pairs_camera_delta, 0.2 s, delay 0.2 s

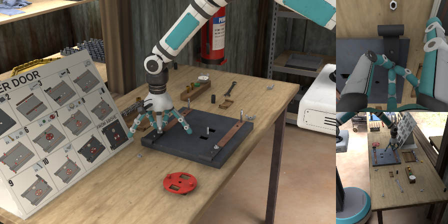R -30 64 1366, 3 90 44, -7 -44 90, 9, tips 0 -12 133, 102 -33 138, 8 10 132, -7 10 133, -102 -33 138. Base. Camera 704, -3 -90 -44

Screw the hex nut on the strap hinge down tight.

position x=+0 y=+0 z=+0 rotation rx=+0.1 ry=+3.1 rz=+1.5 grip=-4 thumb thumb_x=+0 thumb_y=+2 thumb_z=-2 index index_x=+0 index_y=+0 index_z=+0 middle middle_x=-1 middle_y=-1 middle_z=-1 ring ring_x=+1 ring_y=-2 ring_z=-1 little little_x=+0 little_y=+0 little_z=+0 | base forward=+0 left=+0 turn_left=+0.0
